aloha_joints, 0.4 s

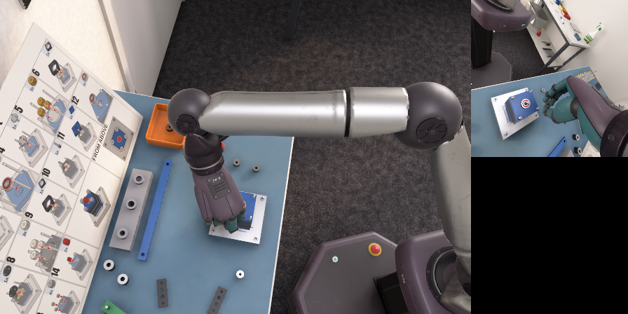R joints 57 49 44 61 -1 100 -123, 497 -225 128, 2 1 -100, -24 97 0, 7, tips 14 36 124, 24 58 125, 6 58 125, -10 41 58, -21 41 53. Torso joints 610. Base. Camera 584 14 925, -15 -40 -91, -97 24 6
[0.989, 0.861, 0.767, 1.067, -0.010, 1.747, -2.139, 0.07, 0.014, 0.036, 0.124, 0.024, 0.058, 0.125, 0.006, 0.058, 0.125, -0.010, 0.041, 0.058, -0.021, 0.041, 0.053, 0.610, 0.000, 0.000, 0.000]

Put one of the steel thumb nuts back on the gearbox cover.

[0.903, 0.939, 0.775, 0.959, -0.188, 1.940, -2.410, 0.00, 0.015, 0.043, 0.122, 0.023, 0.054, 0.124, 0.006, 0.055, 0.124, -0.011, 0.042, 0.058, -0.021, 0.041, 0.053, 0.610, 0.000, 0.000, 0.000]
